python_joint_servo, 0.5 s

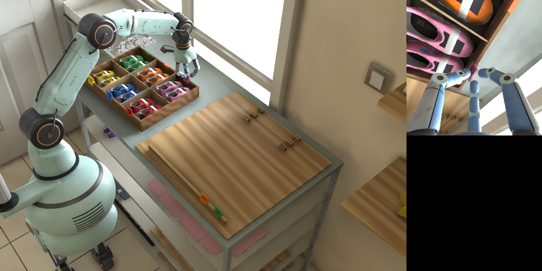R joints 90 43 69 13 61 -9, -7 -648 905, 0 -12 -99, 8 -99 12, 18, tips 0 -17 146, 15 9 146, -15 9 146. Torso joints 165. Base. Camera -1265 309 2144, 54 -45 -71, -63 -77 1
arm.servo_j([1.568, 0.757, 1.211, 0.224, 1.062, -0.161])
arm.gripper.move(0.018)
arm.move_thumb(0.000, -0.017, 0.146)
arm.move_index(0.015, 0.009, 0.146)
arm.move_middle(-0.015, 0.009, 0.146)
torso.move(0.165)
base.move(0.000, 0.000, 0.000)

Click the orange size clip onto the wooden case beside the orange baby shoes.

arm.servo_j([1.621, 0.694, 1.222, 0.224, 1.131, -0.192])
arm.move_middle(-0.014, 0.008, 0.146)
